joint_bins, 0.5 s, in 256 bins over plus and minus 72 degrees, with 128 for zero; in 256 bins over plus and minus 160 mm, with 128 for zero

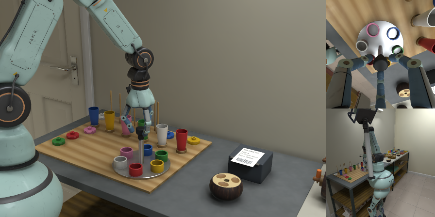R joints 25 19 120 4 36 30, 374 -177 149, 1 0 -100, 52 -85 0, 44, tips 0 -30 147, 26 15 147, -26 15 147. Torso joints 317. Base. Camera -617 -914 683, 79 51 -35, 55 -84 1

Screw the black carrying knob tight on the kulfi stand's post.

128 128 128 128 128 24 80 128 128 128 128 128 128 128 128 128 128 128 128 128
